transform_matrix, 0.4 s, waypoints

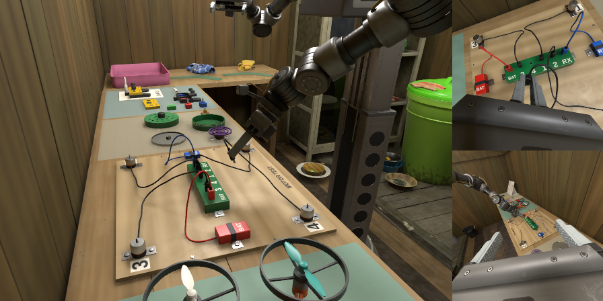R 424 -164 441, 25 94 -25, 97 -24 7, 110. L 492 420 118, 65 4 -76, -27 -92 -28, 12. Base. Camera 611 1132 449, -13 -90 -41, -99 14 0
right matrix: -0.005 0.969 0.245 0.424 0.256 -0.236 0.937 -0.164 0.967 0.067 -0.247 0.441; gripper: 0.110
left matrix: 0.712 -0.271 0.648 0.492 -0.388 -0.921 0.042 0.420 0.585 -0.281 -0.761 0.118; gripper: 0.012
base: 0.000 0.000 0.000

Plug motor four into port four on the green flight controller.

right matrix: -0.005 0.969 0.245 0.424 0.256 -0.236 0.938 -0.164 0.967 0.067 -0.247 0.441
left matrix: 0.559 0.046 0.828 0.538 -0.061 -0.993 0.097 0.409 0.827 -0.105 -0.553 0.112; gripper: 0.000
